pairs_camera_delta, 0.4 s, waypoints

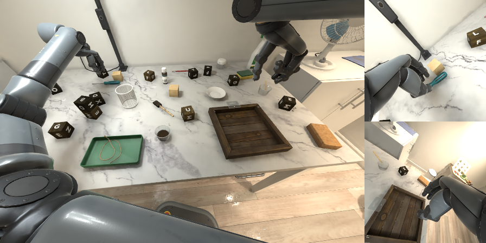R 254 -136 363, 1 65 76, 100 6 -6, 40, tips 17 19 124, 26 75 125, 6 75 125, -13 40 67. L -456 -282 672, 2 63 78, 3 78 -63, 19, tips 16 -29 123, 25 -66 125, 6 -62 124, -14 -65 122. Base. Head 13 50. Camera 443, 0 -65 -76

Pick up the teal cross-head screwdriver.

R: position x=+0 y=+0 z=+1 grip=+1 thumb thumb_x=+0 thumb_y=+0 thumb_z=+0 index index_x=+0 index_y=+0 index_z=+0 middle middle_x=+0 middle_y=+0 middle_z=+0 ring ring_x=+0 ring_y=+0 ring_z=+0 | L: position x=-24 y=+8 z=+67 rotation rx=+1.6 ry=-4.0 rz=-2.3 grip=+14 thumb thumb_x=+0 thumb_y=+6 thumb_z=+0 index index_x=+1 index_y=-6 index_z=+0 middle middle_x=+0 middle_y=-9 middle_z=+0 ring ring_x=-1 ring_y=-7 ring_z=-1 | base forward=+0 left=+0 turn_left=+0.0
